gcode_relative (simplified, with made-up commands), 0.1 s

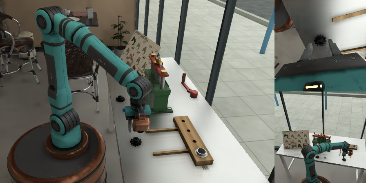R 436 -338 74, 0 1 -100, 100 0 0, 54. Base. Camera 255 -1240 810, 16 85 -50, 99 -16 5

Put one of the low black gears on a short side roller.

G91 G1 X-0.6 Y-3.3 Z-2.3
